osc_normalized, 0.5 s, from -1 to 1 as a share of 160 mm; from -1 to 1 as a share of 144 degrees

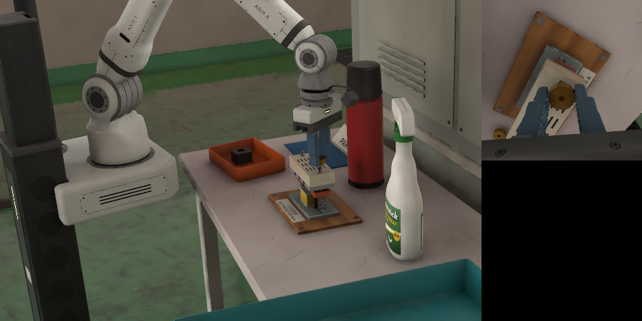R 360 -428 943, -1 0 -100, -93 -38 1, 26. Camera -471 -1783 1553, 40 84 -36, 89 -46 -8

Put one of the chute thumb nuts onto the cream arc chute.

[-0.002, -0.002, -0.045, 0.000, 0.000, 0.000, 0.67]
